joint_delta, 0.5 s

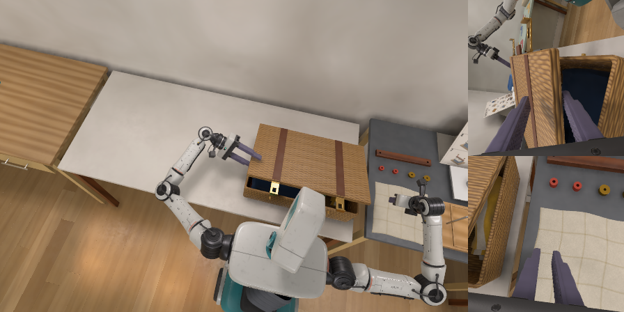R joints 140 91 -109 107 -89 98 17, 413 -491 215, 38 -1 -93, -3 -100 0, 20. L joints 64 55 -47 89 -41 83 -133, 451 146 238, -15 -92 -35, -33 38 -87, 54. Torso joints 256. Base. Camera -113 155 1412, 43 7 -90, 21 -98 3

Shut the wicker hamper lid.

R500501500501500500500500 L519522468556426499461499 B500500500
